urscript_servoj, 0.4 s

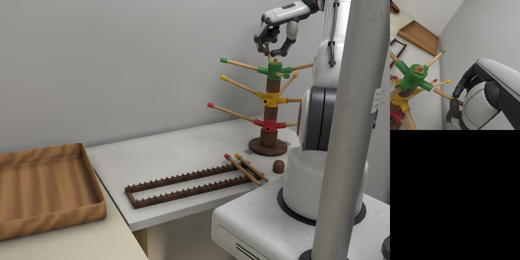R joints 55 49 50 9 119 -152, 575 -414 281, 19 16 -97, 55 80 24, 0, tips 25 53 155, 26 78 157, 9 64 90, -14 61 80, -31 59 73. Torso joints 539. Base. Camera -327 658 617, 70 -59 -40, -64 -77 2
servoj([0.9514, 0.8542, 0.8797, 0.1502, 2.0733, -2.6600])
rq_move(255)
set_thumb([0.025, 0.053, 0.155])
set_index([0.026, 0.078, 0.157])
set_middle([0.009, 0.064, 0.090])
set_ring([-0.014, 0.061, 0.080])
set_little([-0.031, 0.059, 0.073])
set_torso([0.539])
set_base([0.000, 0.000, 0.0000])

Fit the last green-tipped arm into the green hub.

servoj([0.9506, 0.8508, 0.8905, 0.1373, 2.0856, -2.6741])
set_thumb([0.026, 0.059, 0.152])
set_index([0.027, 0.073, 0.154])
